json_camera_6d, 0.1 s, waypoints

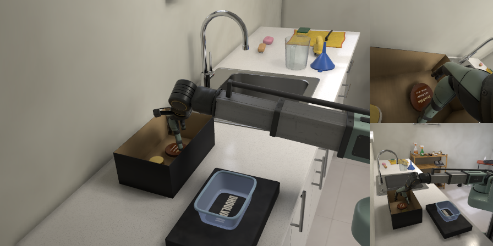R -28 51 1278, 8 87 48, -23 -46 86, 96, tips 15 -13 123, 24 106 124, 6 106 125, -10 40 68. Camera 728, -7 -87 -49
{"arm": {"position": [-0.028, 0.051, 1.278], "rotation": [-0.969, 0.181, -0.165, -0.232, -0.457, 0.859], "gripper": 0.096, "thumb": [0.015, -0.013, 0.123], "index": [0.024, 0.106, 0.124], "middle": [0.006, 0.106, 0.125], "ring": [-0.010, 0.040, 0.068]}}

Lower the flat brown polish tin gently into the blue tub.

{"arm": {"position": [-0.027, 0.054, 1.279], "rotation": [-0.969, 0.182, -0.169, -0.235, -0.454, 0.859], "gripper": 0.096, "thumb": [0.015, -0.009, 0.124], "index": [0.024, 0.103, 0.125], "middle": [0.006, 0.103, 0.125], "ring": [-0.010, 0.041, 0.066]}}
